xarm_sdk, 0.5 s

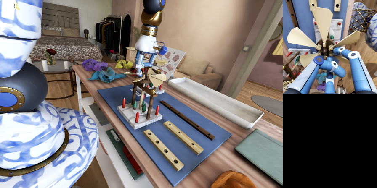R 445 96 233, 1 4 -100, -89 45 1, 28, tips 0 27 99, 16 10 147, -17 9 147. Base. Camera 129 -324 408, 54 70 -47, 82 -55 14
arm.set_servo_cartesian([444.5, 96.2, 233.0, 179.4, 2.1, -116.7])
arm.set_gripper_position(166)
arm.move_thumb(0.0, 27.5, 99.4)
arm.move_index(16.4, 9.8, 146.6)
arm.move_middle(-16.6, 9.2, 146.9)
base.move(0.0, 0.0, 0.0)

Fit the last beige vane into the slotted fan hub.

arm.set_servo_cartesian([444.3, 96.4, 260.5, 179.6, 1.6, -119.9])
arm.set_gripper_position(294)
arm.move_thumb(0.0, -34.2, 146.3)
arm.move_index(31.3, 17.7, 146.5)
arm.move_middle(-31.1, 18.2, 146.4)
